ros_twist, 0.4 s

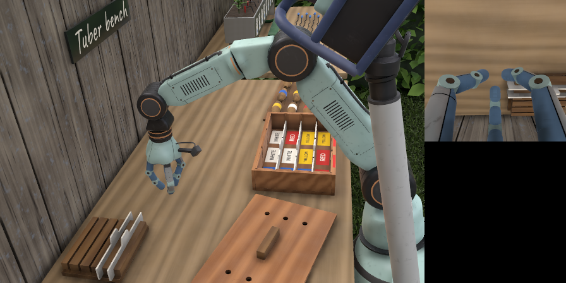R 499 111 124, 0 0 -100, 36 93 0, 24, tips 0 -20 146, 17 9 146, -18 10 147. Base. Camera -81 975 846, 39 -77 -50, -91 -40 -9

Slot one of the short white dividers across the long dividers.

twist: {linear: {x: 0.121, y: 0.249, z: -0.001}, angular: {x: -0.03, y: 0.02, z: 0.03}}
gripper: {position: 0.024}
thumb: {thumb_x: 0.000, thumb_y: 0.000, thumb_z: 0.000}
index: {index_x: 0.000, index_y: 0.000, index_z: 0.000}
middle: {middle_x: 0.000, middle_y: 0.000, middle_z: 0.000}
cmd_vel: {linear: {x: 0.000, y: 0.000}, angular: {z: 0.000}}
